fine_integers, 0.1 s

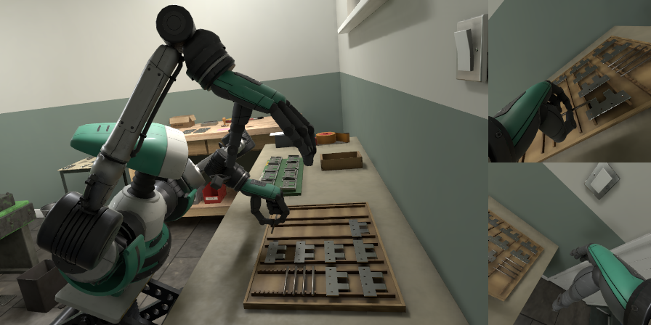R 554 -350 1174, -1 0 -100, 100 0 -1, 96, tips 15 -12 123, 21 106 124, 4 106 125, -13 107 122, -28 104 102. L 512 -19 907, 19 -4 -98, -98 3 -19, 0, tips 18 -38 106, 20 -52 108, 6 -45 65, -10 -41 58, -22 -41 52. Base. Camera 621 -866 1304, -19 95 -25, 98 17 -13
55381,-35035,117441,-22150,-22163,68,9600,1496,-1203,12307,2111,10564,12424,395,10632,12533,-1254,10667,12163,-2814,10436,10223,51193,-1942,90749,-21003,21720,-2395,0,1751,-3752,10571,1962,-5246,10796,632,-4457,6470,-1002,-4150,5764,-2172,-4108,5242,0,0,0

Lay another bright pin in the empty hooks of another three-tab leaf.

55397,-35031,117407,-22152,-22163,79,9600,1492,-1200,12307,2112,10562,12425,393,10631,12533,-1256,10666,12164,-2815,10434,10224,50775,3754,90704,-21067,21765,-2399,0,1757,-4070,10402,1988,-4826,10529,633,-4458,6460,-1052,-4104,5828,-2135,-4113,5226,0,-1,-3
